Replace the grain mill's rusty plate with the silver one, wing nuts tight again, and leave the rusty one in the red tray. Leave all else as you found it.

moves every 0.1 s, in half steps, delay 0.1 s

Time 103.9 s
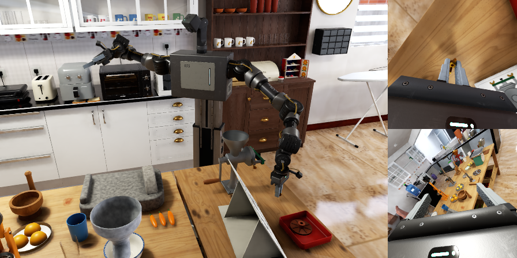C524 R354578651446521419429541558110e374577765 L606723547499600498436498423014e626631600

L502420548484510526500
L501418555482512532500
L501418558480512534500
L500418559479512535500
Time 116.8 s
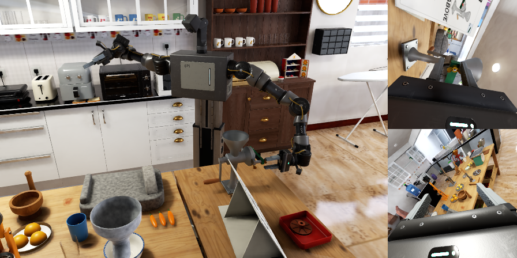C524 R354578651446521419429541558110e374577765 L590688565404500473502400493039e647636628

L490508537506502503500
L495508517
R500500497 L499500501
L504490490
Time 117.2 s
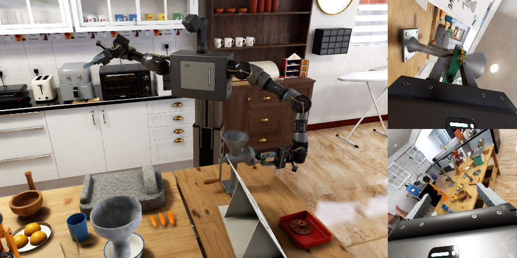C524 R354578652446521419429541558110e374577765 L588689572404500473503401489040e650633630

L505484480
L504484471
L504490471
R499500501 L502496480
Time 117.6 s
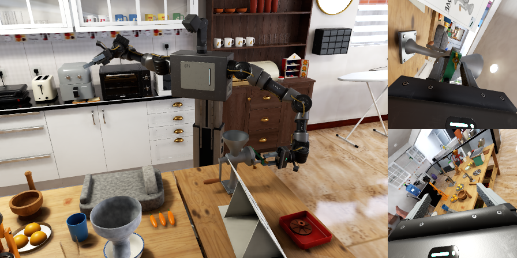C524 R354578651446521419429541558110e374577765 L589687569404500474503401489040e650632629

hold
hold
R501500501 L501500501500500500460
hold
